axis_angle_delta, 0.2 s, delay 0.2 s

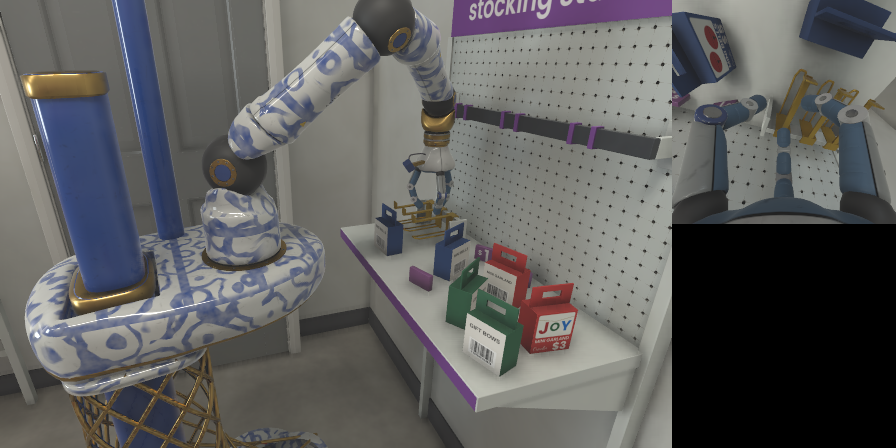R 540 42 123, 3 1 -100, 33 95 2, 46, tips 0 -31 147, 27 15 147, -27 15 147. Base. Camera -79 -716 461, 39 84 -38, 90 -43 -2

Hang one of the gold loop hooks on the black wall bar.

position: 2.2 1.7 -2.6; rotation: -0.14 -0.01 0.99 9.5; gripper: 4.6; thumb: 0.0 0.0 0.0; index: 0.1 0.0 0.0; middle: 0.0 0.0 0.0
base: 0.0 0.0 0.0
